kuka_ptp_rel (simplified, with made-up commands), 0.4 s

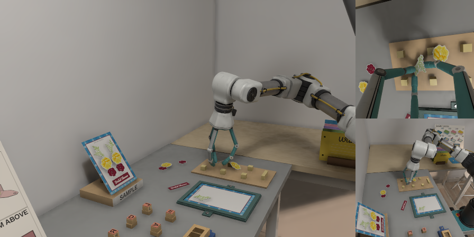R joints 133 41 -92 119 98 -97 -71, 647 -138 34, 17 -11 -98, -83 52 -20, 20, tips 0 -4 199, 23 14 199, -16 9 200. Torso joints 93. Base. Camera 164 818 464, 55 -80 -24, -83 -56 -1

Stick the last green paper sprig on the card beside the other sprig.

PTP_REL {A1 0.08, A2 -0.46, A3 -0.34, A4 1.02, A5 -1.36, A6 -0.72, A7 1.28}
GRIP(9.9)
SET_thumb({thumb_x 0.0, thumb_y 1.4, thumb_z -0.9})
SET_index({index_x -5.4, index_y -3.0, index_z -0.4})
SET_middle({middle_x 3.4, middle_y -1.1, middle_z -1.5})
